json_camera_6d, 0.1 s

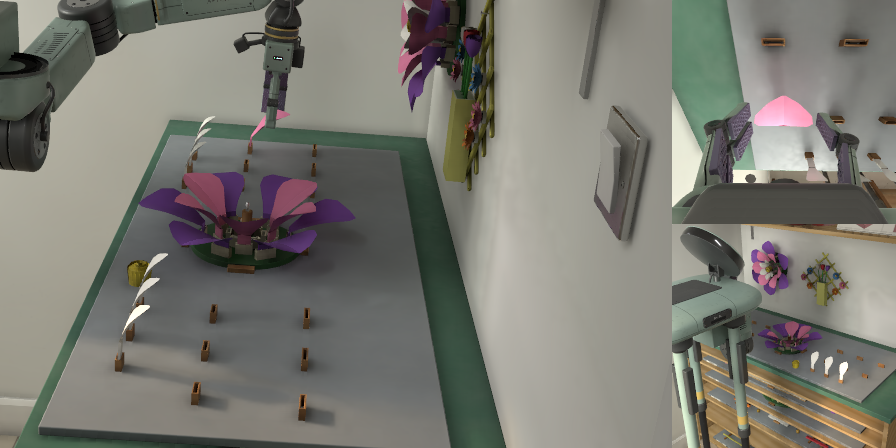R -124 -212 2038, -14 91 39, 0 40 -92, 82. Base. Camera 695, 8 -92 -39
{"arm": {"position": [-0.124, -0.212, 2.038], "rotation": [0.990, 0.126, 0.060, 0.005, 0.397, -0.918], "gripper": 0.082}, "base": [0.000, 0.000, 0.000]}

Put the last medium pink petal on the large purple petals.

{"arm": {"position": [-0.123, -0.213, 2.037], "rotation": [0.990, 0.126, 0.059, 0.004, 0.397, -0.918], "gripper": 0.069}, "base": [0.000, 0.000, 0.000]}
